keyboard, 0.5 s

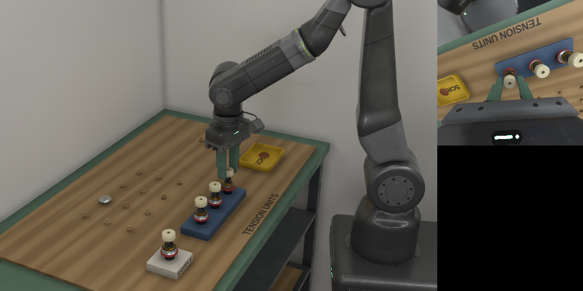R 24 688 1217, 0 100 0, -64 0 -77, 32. Camera 780, 0 46 89, 100 0 0

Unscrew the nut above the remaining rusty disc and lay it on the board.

> w1 e64
